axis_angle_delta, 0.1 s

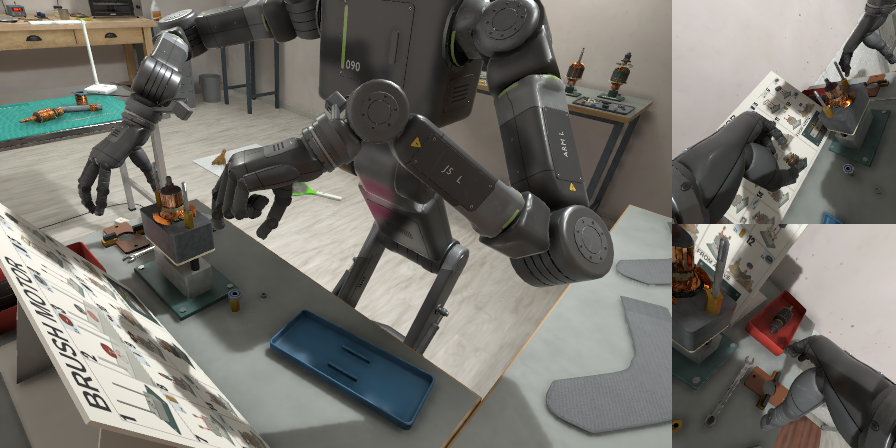R 453 -248 920, 0 0 -100, 100 9 0, 96, tips 15 -12 123, 21 103 125, 4 107 125, -13 106 121, -28 105 102. L 437 103 1018, 25 -17 -95, -78 55 -31, 25, tips 15 -19 124, 15 -75 126, 6 -43 74, -10 -40 66, -21 -39 60. Base. Camera 694 490 1303, -64 -56 -52, -69 72 6

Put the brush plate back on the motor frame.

right position: 0.8 -1.6 -3.9; rotation: 0.02 0.01 -1.00 4.0; thumb: 0.1 0.0 0.0; index: 0.0 0.2 -0.1; middle: 0.0 0.0 0.0; ring: 0.0 -0.1 0.0; little: 0.0 0.0 0.0
left position: 0.0 0.0 0.0; gripper: 2.5; thumb: 0.0 0.0 0.0; index: 0.0 0.0 0.0; middle: 0.0 0.0 0.0; ring: 0.0 0.0 0.0; little: 0.0 0.0 0.0
base: 0.0 0.0 0.0
